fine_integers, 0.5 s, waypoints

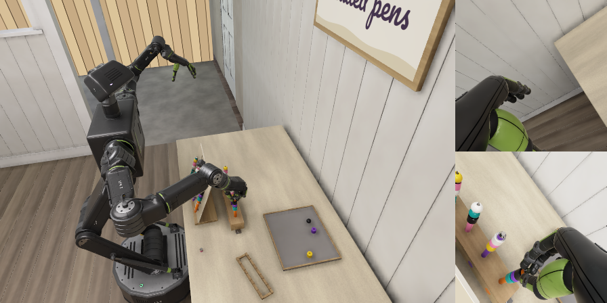R 455 -334 155, -1 0 -100, 91 42 -1, 3, tips 16 38 124, 24 56 126, 6 56 126, -10 40 64, -21 39 57. L 338 431 348, 0 0 -100, -99 -10 0, 96, tips 15 12 123, 21 -106 124, 4 -106 125, -13 -107 122, -28 -104 102. Base. Camera 311 -1145 1035, 12 78 -62, 98 -19 -5
45451,-33363,15496,-16862,-26459,62,349,1552,3767,12445,2430,5630,12557,634,5602,12578,-975,4004,6377,-2095,3896,5698,33824,43096,34779,-23299,21052,-11,9600,1505,1201,12308,2110,-10568,12423,397,-10621,12530,-1254,-10690,12154,-2815,-10437,10222,0,0,0

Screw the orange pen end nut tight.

45436,-33215,15371,-25092,-18823,151,0,1577,4637,12154,2311,5167,12385,618,5124,12329,-967,4050,5913,-2069,4076,5291,33771,43111,34790,-23299,21051,-18,9600,1503,1195,12310,2112,-10563,12425,395,-10616,12531,-1257,-10692,12153,-2817,-10435,10223,4,-6,-1
